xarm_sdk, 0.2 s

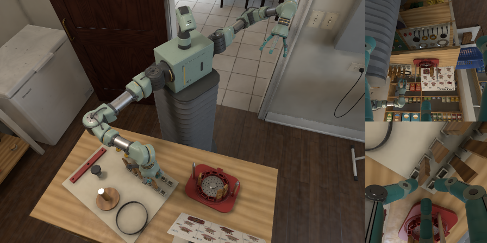R 362 -493 169, -1 0 -100, -35 94 1, 28, tips 0 -22 147, 19 11 146, -19 11 146. L 257 466 363, 22 -54 -82, 65 71 -29, 142, tips 0 82 147, 71 -41 147, -71 -41 147. Base. Camera 845 -632 1279, -47 34 -81, 62 78 -4
right.set_servo_cartesian([361.6, -493.1, 169.0, 179.7, -0.5, -159.3])
right.set_gripper_position(165)
right.move_thumb(0.0, -21.9, 146.6)
right.move_index(18.8, 10.9, 146.4)
right.move_middle(-18.9, 11.0, 146.5)
left.set_servo_cartesian([256.9, 465.8, 363.1, -160.5, 30.0, 147.6])
left.set_gripper_position(850)
left.move_thumb(0.0, 82.0, 146.6)
left.move_index(71.1, -41.0, 146.5)
left.move_middle(-71.1, -41.0, 146.5)
base.move(0.0, 0.0, 0.0)

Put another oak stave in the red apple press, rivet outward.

right.set_servo_cartesian([360.2, -494.4, 154.7, 179.9, -0.3, -164.6])
right.move_thumb(0.0, -22.6, 146.4)
right.move_index(19.0, 10.7, 146.2)
right.move_middle(-18.6, 10.9, 146.4)
left.set_servo_cartesian([257.5, 465.8, 363.0, -160.5, 30.0, 147.6])
